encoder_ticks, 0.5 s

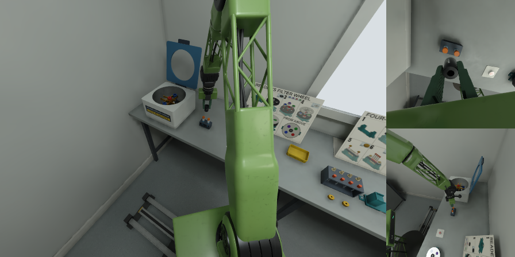R joints 6 36 113 0 31 7, 773 -73 169, 0 0 -100, -21 -98 0, 28. Torso joints 672. Base. Head -12 46. Camera 19 178 794, 68 -14 -72, -21 -98 0
2114,2456,3339,2043,2397,2126,28,672,0,0,2048,1912,2572

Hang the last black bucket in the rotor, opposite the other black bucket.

2034,2482,3195,2052,2518,2338,18,672,0,0,2048,1914,2571
